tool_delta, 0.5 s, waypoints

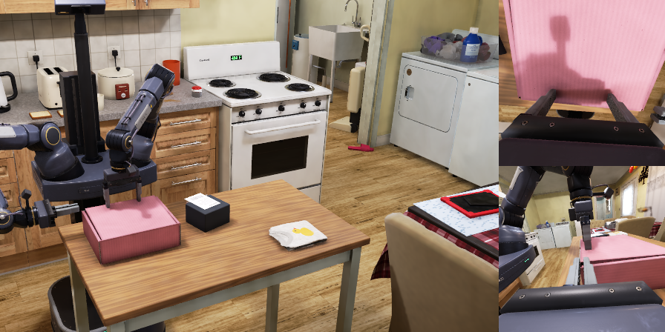R -561 839 1603, 88 -1 47, 47 4 -88, 6. L -411 837 1663, 0 100 0, -86 0 -50, 99. Base. Camera 943, 1 38 92, 100 -3 0

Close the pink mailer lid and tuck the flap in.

R500500500500500500502 L500500507500500500501 B500500500
